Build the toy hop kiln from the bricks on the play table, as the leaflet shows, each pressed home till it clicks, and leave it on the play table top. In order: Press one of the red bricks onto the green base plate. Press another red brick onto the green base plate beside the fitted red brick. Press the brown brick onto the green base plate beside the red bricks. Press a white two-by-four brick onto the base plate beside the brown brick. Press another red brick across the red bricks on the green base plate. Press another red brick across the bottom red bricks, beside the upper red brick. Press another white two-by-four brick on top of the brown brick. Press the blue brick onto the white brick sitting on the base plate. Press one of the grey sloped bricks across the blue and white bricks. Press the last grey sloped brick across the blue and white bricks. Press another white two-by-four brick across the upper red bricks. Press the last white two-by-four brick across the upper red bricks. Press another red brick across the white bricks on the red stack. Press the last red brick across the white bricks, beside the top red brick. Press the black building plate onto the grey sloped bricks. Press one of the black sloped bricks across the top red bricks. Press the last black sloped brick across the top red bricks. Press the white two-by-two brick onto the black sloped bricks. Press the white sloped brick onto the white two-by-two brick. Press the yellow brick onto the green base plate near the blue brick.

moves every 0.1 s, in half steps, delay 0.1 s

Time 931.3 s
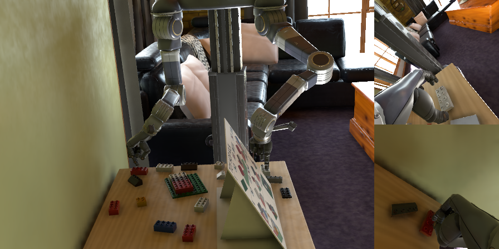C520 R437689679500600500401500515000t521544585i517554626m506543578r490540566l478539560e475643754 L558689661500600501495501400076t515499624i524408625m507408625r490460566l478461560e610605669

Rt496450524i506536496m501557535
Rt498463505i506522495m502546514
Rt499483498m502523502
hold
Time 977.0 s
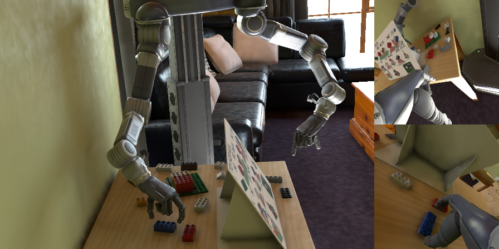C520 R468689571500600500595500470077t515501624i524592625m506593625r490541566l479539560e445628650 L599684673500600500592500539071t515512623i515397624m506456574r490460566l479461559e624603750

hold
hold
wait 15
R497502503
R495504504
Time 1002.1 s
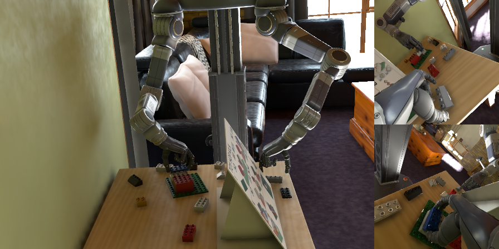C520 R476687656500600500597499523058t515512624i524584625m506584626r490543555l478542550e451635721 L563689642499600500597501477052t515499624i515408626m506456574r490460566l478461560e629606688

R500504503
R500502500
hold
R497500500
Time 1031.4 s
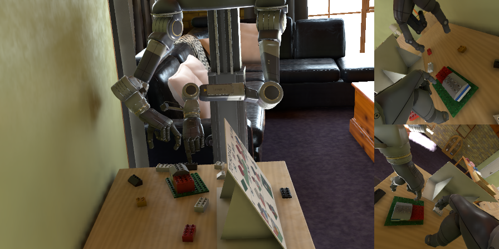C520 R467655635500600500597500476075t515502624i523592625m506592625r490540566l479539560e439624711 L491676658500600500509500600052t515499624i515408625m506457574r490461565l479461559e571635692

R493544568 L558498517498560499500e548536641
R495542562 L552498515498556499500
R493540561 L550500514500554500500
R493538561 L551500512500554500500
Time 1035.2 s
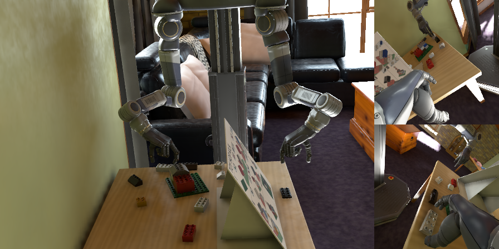C520 R462689683500600500597500476076t515501624i523592625m506592625r490540566l479539560e473644750 L584684650500600500600500496054t515500624i515406625m506457574r490460566l479461560e591642717

Lt500509498i500492498
hold
hold
hold
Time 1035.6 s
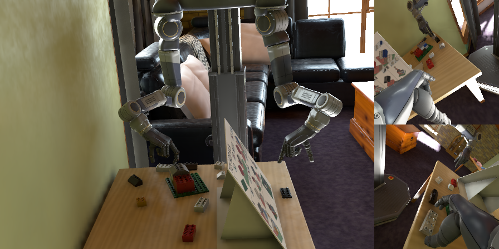C520 R462689683500600500597500476076t515501624i523592625m506592625r490540566l479539560e473644750 L584684650500600500600500496070t515511623i515396624m506457574r490460566l479461560e591642717

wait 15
R500504503
R500510503
R499518502500502500500
R500526500t500505500i500495500m500496500
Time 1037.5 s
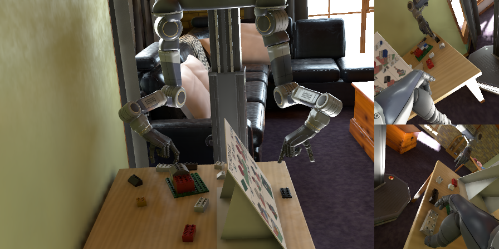C520 R462690683500600500597500477076t515501624i523592625m506592625r490540566l479539560e473644750 L584684650500600500600500496071t515512623i515396624m506457574r490460566l479461560e591642717

R502522501t500506500i500494500m500495500
R500512503t500506500i500494500m500495500
R500504503t500505500i500494500m500495500
Rt500505500i500494500m500495500
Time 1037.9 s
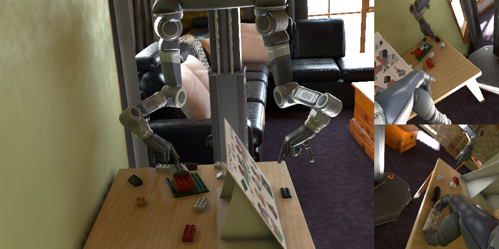C520 R462695683500600500597500476066t515507624i523587625m506588625r490540566l479539560e473644750 L584684650500600500600500496071t515512623i515396624m506457574r490460566l479461560e591642717

Rt500500501i500499500m500495500
Rm500499500
Rt501514499i500494500m500495499r500500498l500500498
R499500502t502529496i499487499m500490498r500500497
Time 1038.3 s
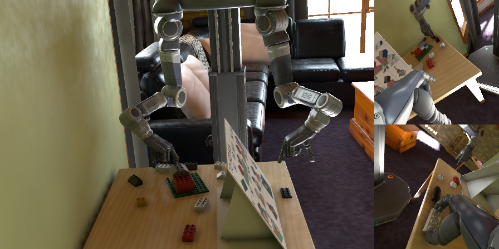C520 R462695683500600500597500476062t515507625i524584625m506584625r490540566l479539560e473644750 L584684650500600500600500496071t515512623i515396624m506457574r490460566l479461560e591642717

Rt503537492i499482498m500484497r500500497l501500497
R499498502i499481498r500500497
R500494500t502535492i499480497m500482496r500500497l501501497
R501484498r500500497
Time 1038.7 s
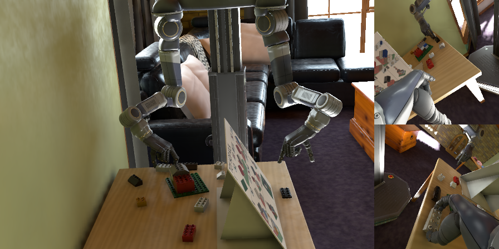C520 R462695683500600500597500476058t515511625i524584625m506584625r490540562l479539557e473644750 L584684650500600500600500496071t515512623i515396624m506457574r490460566l479461560e591642717

R506462492500496500500r500500497l500500498
R510440480500492500500r500500497l500500498
R520424455500484500500e416492475
R529416429500476500500r500501498l500501498e381480448
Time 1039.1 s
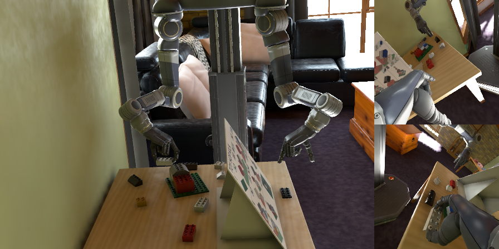C520 R463687681500600500598500478058t515511625i524583625m507584625r491540559l479540554e469643749 L584684650500600500600500496071t515512623i515396624m506457574r490460566l479461560e591642717

R536426414500472500500
R543442402498468499500
R544464400500468497500t503535492m499482496r499501499l500501499
R542484406500472497500
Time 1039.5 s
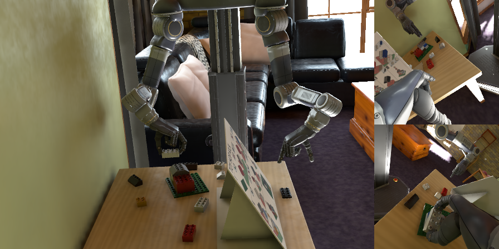C520 R472670659499600501600501503057t515511625i524583625m507584625r491541557l479541552e445636732 L584684650500600500600500496071t515512623i515396624m506457574r490460566l479461560e591642717

R537500420498476499500
R529512436497480500500r500501499
R520526455497484500500
R512534471498490499500
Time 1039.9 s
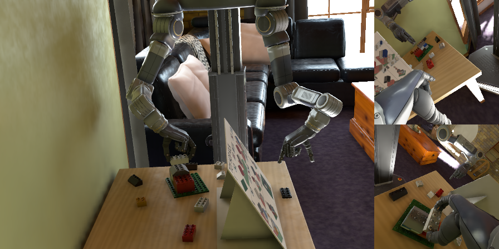C520 R479671643499600501598500520057t515511625i524583625m507583625r490542556l478541551e442625709 L584684650500600500600500496071t515512623i515396624m506457574r490460566l479461560e591642717

R505528486498496499500
R501518496
R500508500
hold
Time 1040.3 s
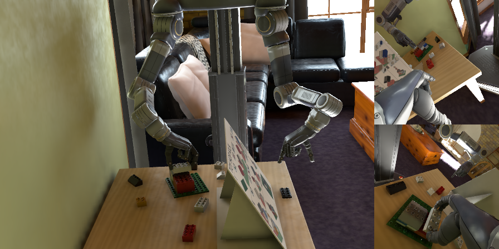C520 R480677640500600501597500524057t515511625i524583625m507583625r490543556l478541551e445623704 L584684650500600500600500496071t515512623i515396624m506457574r490460566l479461560e591642717

hold
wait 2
Rt504535492i497480498
hold
R500498503500498500500
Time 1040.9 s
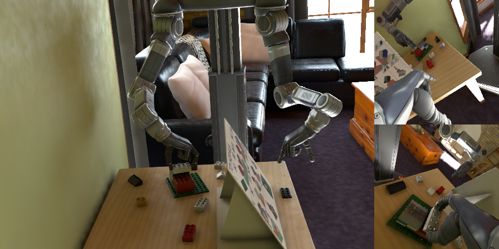C520 R480677640500600500597500523057t516511625i524583625m506583625r490543556l478541551e445623704 L584684650500600500600500496071t515512623i515396624m506457574r490460566l479461560e591642717

hold
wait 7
Rt501535492i499480497
hold
hold
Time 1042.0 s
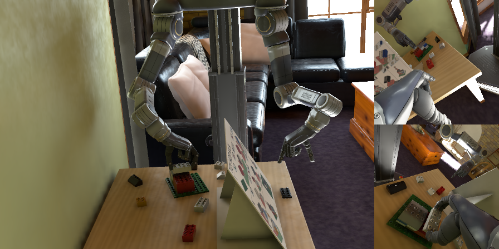C520 R480677640500600500597500524057t516511625i523583626m506583625r490543556l478541551e445623704 L584684650500600500600500496071t515512623i515396624m506457574r490460566l479461560e591642717

hold
hold
hold
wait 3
R500508503
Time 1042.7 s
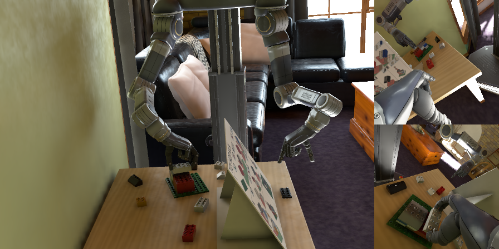C520 R480677640500600500597500524057t515511625i524583625m506583625r490543556l478541551e445623704 L584684650500600500600500496071t515512623i515396624m506457574r490460566l479461560e591642717

R501516506500498500500
R499518507
R499516504
R499514504
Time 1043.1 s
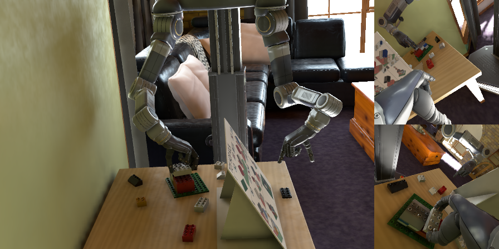C520 R480680640500600501597500525057t515511625i524583625m506583625r490543556l478541551e446623704 L584684650500600500600500496071t515512623i515396624m506457574r490460566l479461560e591642717

R500510503
R500506503
R500502503
R499500502
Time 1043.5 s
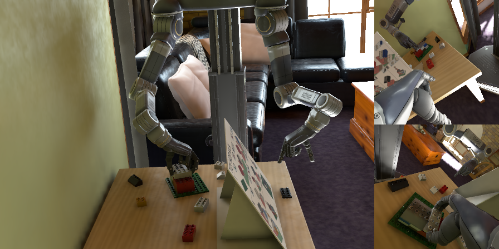C520 R480683640500600500597500525057t515511625i524583625m506583625r490543556l478541551e446624704 L584684650500600500600500496071t515512623i515396624m506457574r490460566l479461560e591642717

R500500500
R499500502
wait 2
R499500504
R499504504
R500510503
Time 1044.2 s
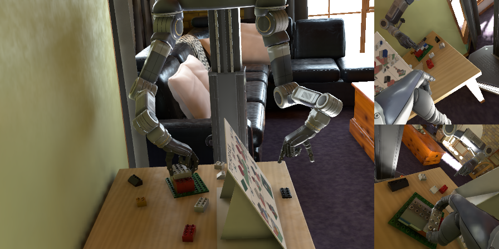C520 R480683640500600500597500525057t515511625i524583625m506583625r490543556l478541551e446624704 L584684650500600500600500496071t515512623i515396624m506457574r490460566l479461560e591642717

R500518503
R499524502
R499528502
R499530502
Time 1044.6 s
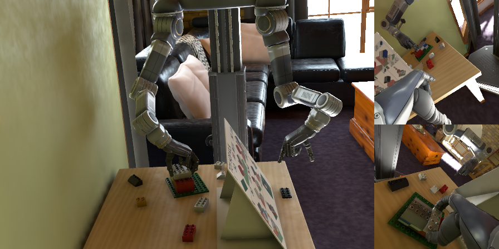C520 R480684640500600500597500525057t516510624i523582625m506582625r490543556l478541551e447623704 L584684650500600500600500496071t515512623i515396624m506457574r490460566l479461560e591642717

hold
hold
R498524503
hold
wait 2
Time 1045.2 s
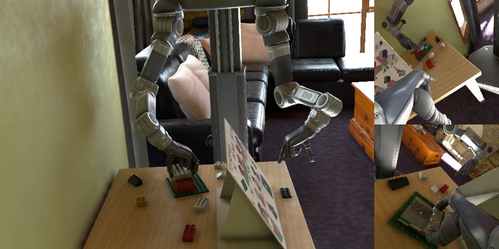C520 R481685640500600500597500525057t516509624i524582625m506582624r490543556l478541551e447623704 L584684650500600500600500496071t515512623i515396624m506457574r490460566l479461560e591642717

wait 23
R498514503t501525497i499488499m500490499
R498508503t500506500i500497500m500497500
R498504503t500499500i500501500m500501500
R498500503t500498500i500502500m500502500
